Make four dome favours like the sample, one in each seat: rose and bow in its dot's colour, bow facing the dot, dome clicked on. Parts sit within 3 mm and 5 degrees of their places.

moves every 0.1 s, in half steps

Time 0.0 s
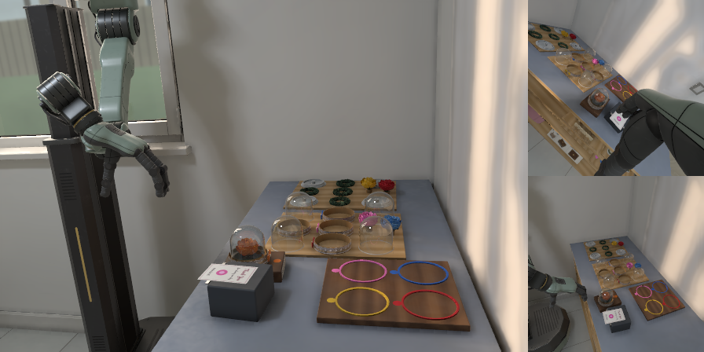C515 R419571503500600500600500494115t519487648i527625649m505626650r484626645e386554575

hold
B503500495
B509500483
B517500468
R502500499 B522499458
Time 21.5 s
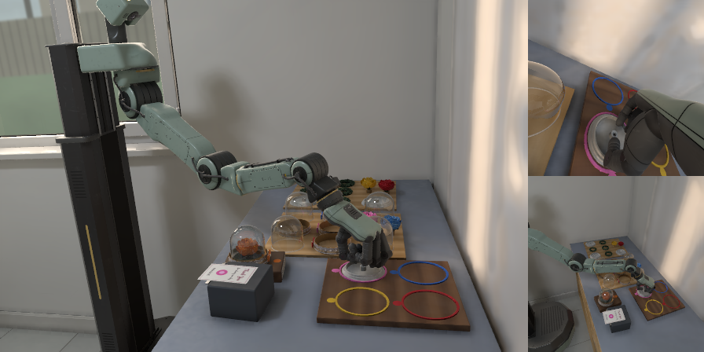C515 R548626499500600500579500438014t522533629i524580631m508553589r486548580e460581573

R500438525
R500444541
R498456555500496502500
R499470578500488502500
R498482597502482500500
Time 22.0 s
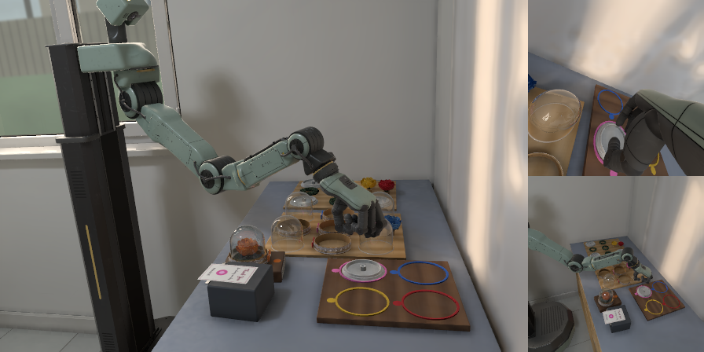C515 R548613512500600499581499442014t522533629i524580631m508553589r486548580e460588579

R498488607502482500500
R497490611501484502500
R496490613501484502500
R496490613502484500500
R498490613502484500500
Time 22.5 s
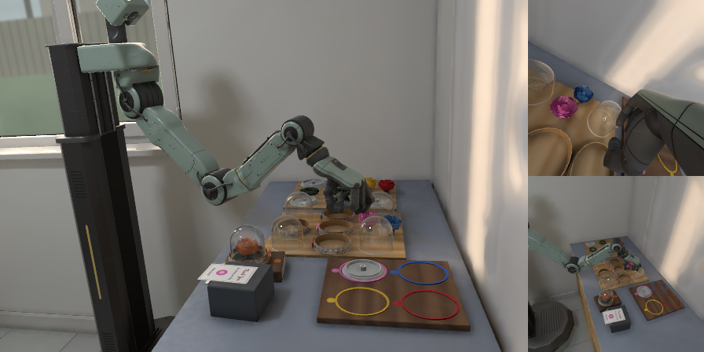C515 R547610542501600499589499455014t522533629i524580631m508553589r486548580e458600592

R499490611501484502500
R497490611501486502500
R496490613501486502500
R498490613501484502500
R498490613502484500500
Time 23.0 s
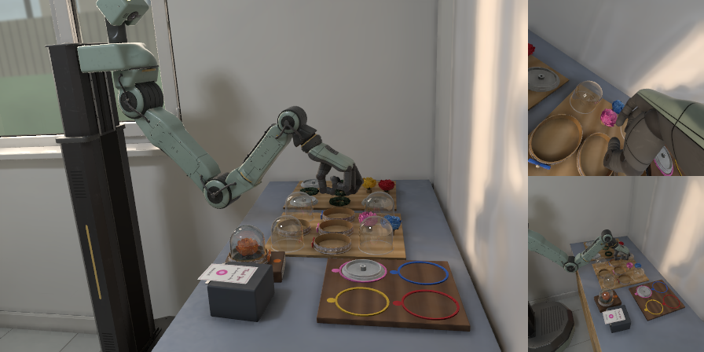C515 R546607570500600499594499466014t522533629i524580631m508553589r486548580e458607605

R496490613502484500500
R497490611501484502500
R499490611501486502500
R499490611502486500500
R497488611502484500500
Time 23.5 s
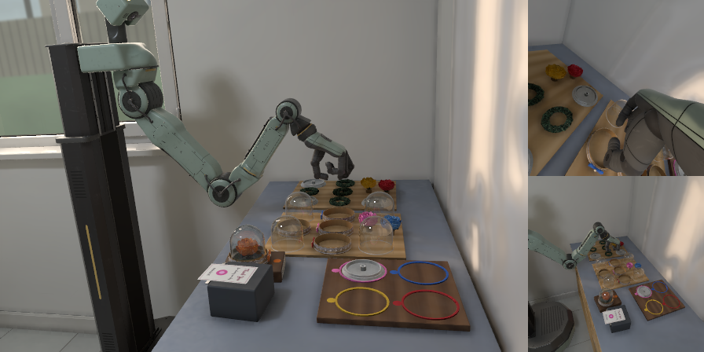C515 R546604604500600499598499481014t522533629i524580631m508553589r486548580e459610619

R497488611502484500500
R497490611502486500500
R497490609502486500500
R497488609502486500500
R497488609502484500500
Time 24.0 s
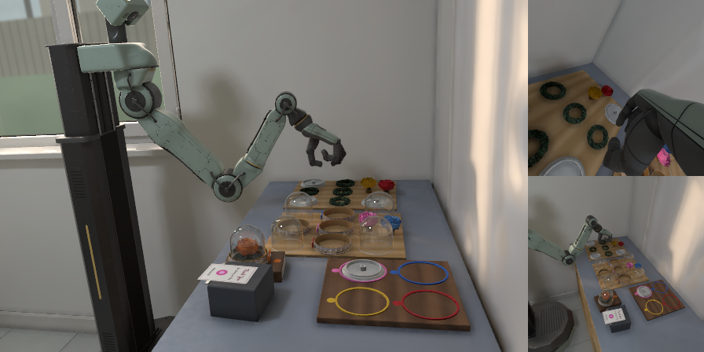C515 R545601634500600500600500495014t522533629i524580631m508553589r486548580e461610633

R497488611500484500500
R497488611500486500500
R497490611502486500500
R497490609502486500500
R497490602502486500500
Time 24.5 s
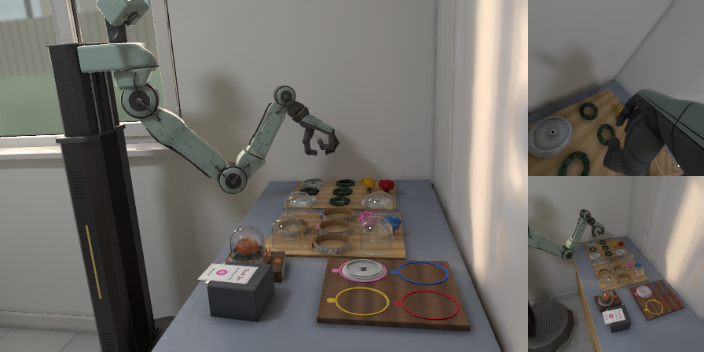C515 R544598665500600500600500509014t522533629i524580631m508553589r486548580e462608648

R497490592500488500500
R499492570500490500500
R498494547502492500500
R499498520
R499500504
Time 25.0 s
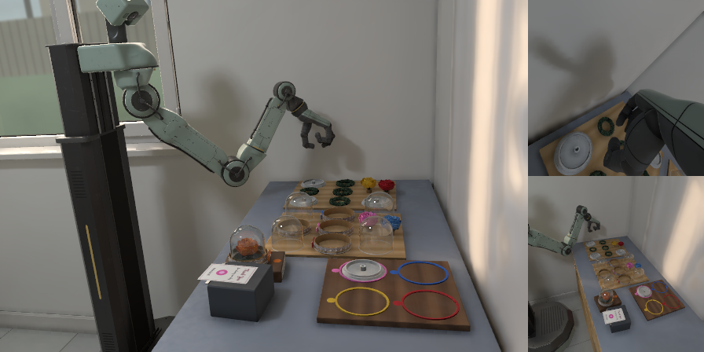C515 R544596682500600500599500517014t522533629i524580631m508553589r486548580e463605656

hold
hold
hold
B500500498
B500500494
B500500488
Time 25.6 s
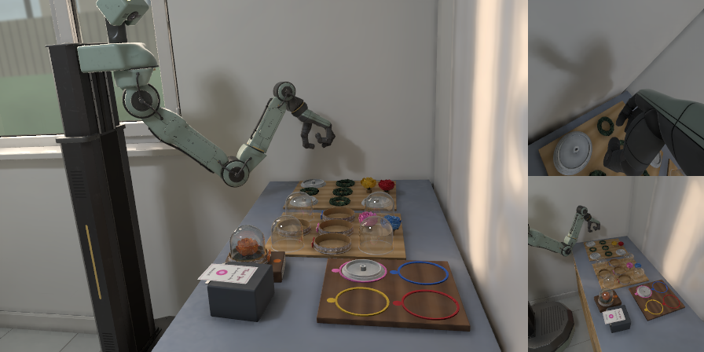C515 R544596681500600500599500516014t522533629i524580631m508553589r486548580e463605655

B500500483
B500500479
R500500498 B500500475
B500500470
B500500466
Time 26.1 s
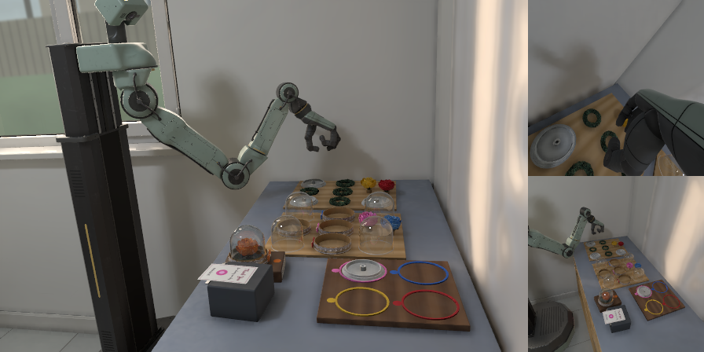C515 R547596668500600500600500509014t522533629i524580631m508553589r486548580e464605647

R500498498 B500500462
B500500459
B500500455
B500500451
R499500498 B500500448
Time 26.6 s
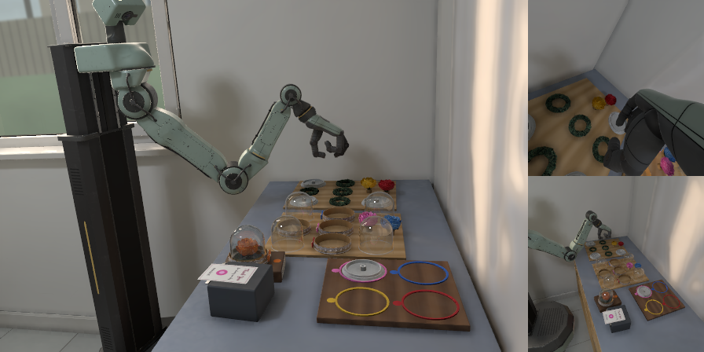C515 R549596637500600500600500491014t522533629i524580631m508553589r486548580e465605633

B501500445
B501500442
B500500440
B500500438
B500500436
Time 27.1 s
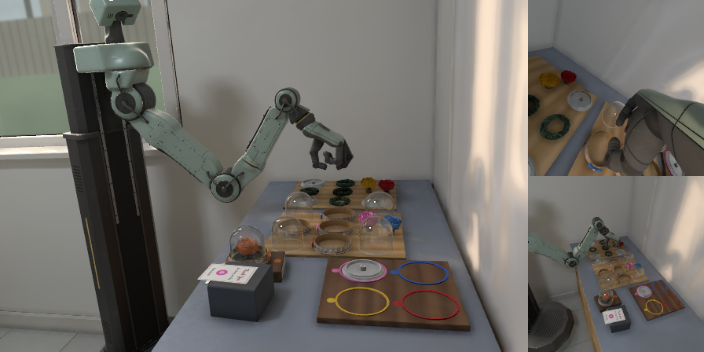C515 R545596602500600500596500471014t522533629i524580631m508553589r486548580e461605612

B500500434
B500500432
B501500432
B501500431
B500500430
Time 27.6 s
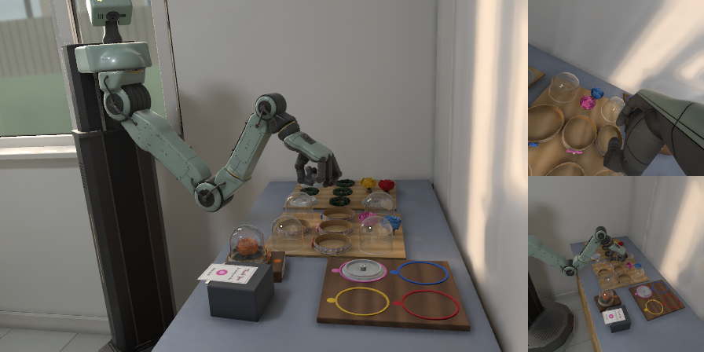C515 R528596555500600500584500445014t522533629i524580631m508553589r486548580e451605591

B500500430
B500500431
R500500500 B500500431
B500500431
B500500433
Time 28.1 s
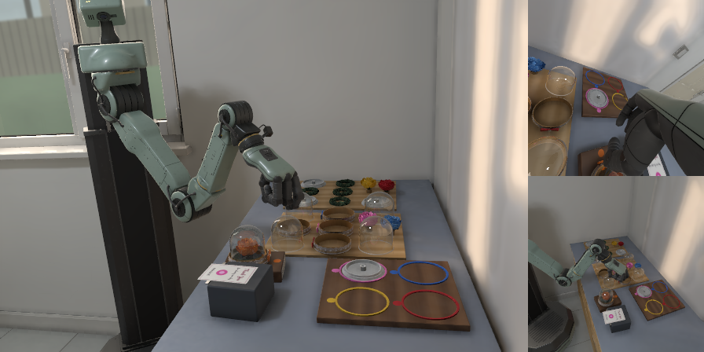C515 R500596517500600500566500425014t522533629i524580631m508553589r486548580e435605572

B500500435
B501500436
B501500438
B500500440
B500500443
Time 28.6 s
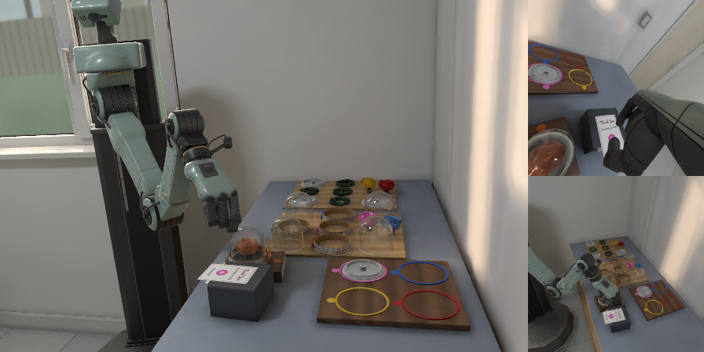C515 R466596491500600501546500411014t522533629i524580631m508553589r486548580e417605560

B500500446
B500500450
B500500453
B500500456
B500500459
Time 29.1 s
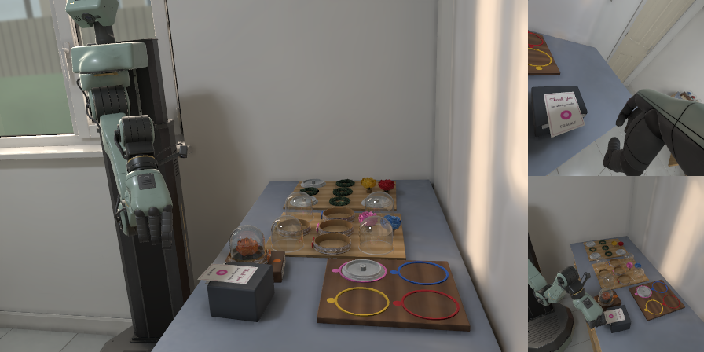C515 R436596476500600500528500404014t522533629i524580631m508553589r486548580e402605553

B500500463
R502500500 B500500468
B501500472
B501500476
B500500480
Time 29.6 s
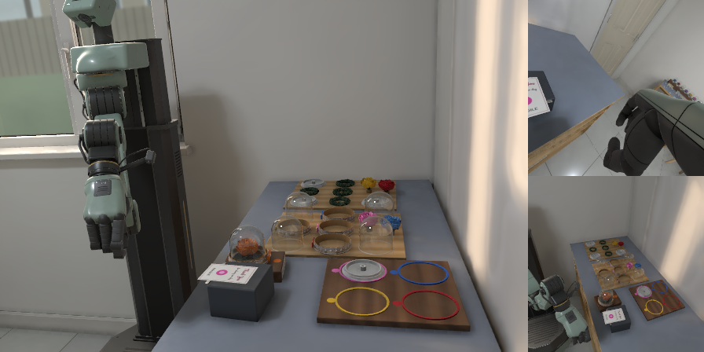C515 R416596470500600500516500401014t522533629i524580631m508553589r486548580e391605550

B500500485
R503498503 B500500490
B500500495
B502500498
B512500500
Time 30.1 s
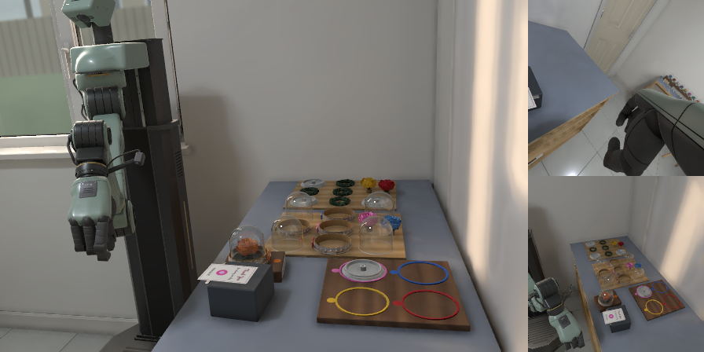C515 R411596468500600500513500401014t522533629i524580631m508553589r486548580e388605550

B525500501
B537500500
B546500499
R499502496500500500500 B551500499
R498500500 B551500499
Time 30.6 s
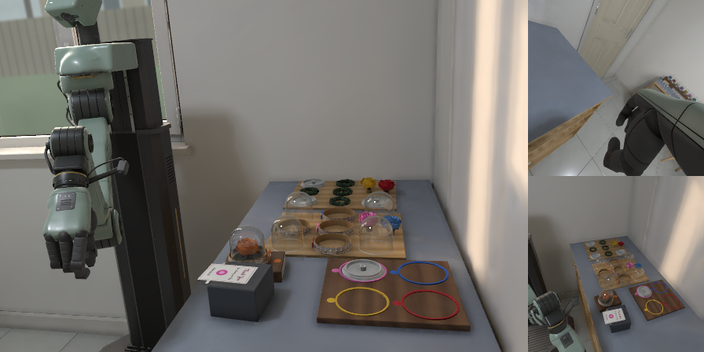C515 R407596451500600500513500401014t522533629i524580631m508553589r486548580e383605530

B547500499
B539500500
B528500500
B515500500
B505500501
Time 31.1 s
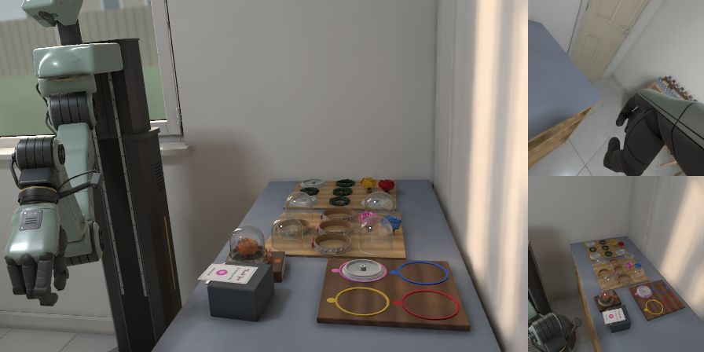C515 R401596429500600500513500401014t522533629i524580631m508553589r486548580e378605512

B500500505
R501498502 B500500510
B501500516
B503500520
B503500524
